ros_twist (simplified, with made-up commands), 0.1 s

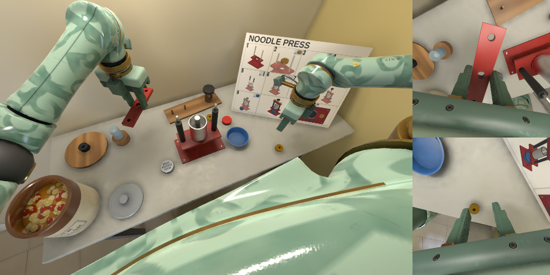R 299 -418 111, 0 0 -100, 44 -90 0, 38. L 513 14 211, 1 0 -100, -63 -78 -1, 32. Base. Head -26 60. Camera 124 -29 584, 45 -22 -87, -43 -90 0

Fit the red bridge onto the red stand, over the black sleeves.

right_twist: {linear: {x: 0.000, y: 0.000, z: 0.000}, angular: {x: 0.00, y: 0.00, z: 0.00}}
right_gripper: {position: 0.038}
left_twist: {linear: {x: -0.093, y: -0.107, z: 0.057}, angular: {x: 0.03, y: 0.04, z: -0.70}}
left_gripper: {position: 0.001}
cmd_vel: {linear: {x: 0.000, y: 0.000}, angular: {z: 0.00}}
head: {pan: 0.00, tilt: 0.00}
